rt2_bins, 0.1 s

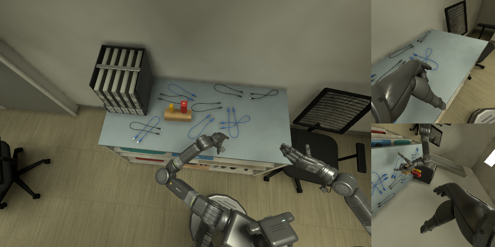R 482 31 460, 78 51 -37, -55 84 0, 96, tips 15 -12 123, 21 106 124, 4 106 125, -13 107 122, -28 104 102. L 440 309 132, -5 -42 -90, -99 10 0, 72, tips 15 12 123, 16 -105 124, 6 -43 74, -10 -40 68, -21 -38 63. Base. Camera 43 371 1354, 31 17 -93, 48 -88 1

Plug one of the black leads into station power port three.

0 128 128 128 128 128 128 0 128 128 128 126 128 128 128 114 126 128 118 129 128 126 130 128 128 128 128 128 128 65 128 128 128 128 128 128 128 128 128 128 128 128 127 128 128 128 128 128
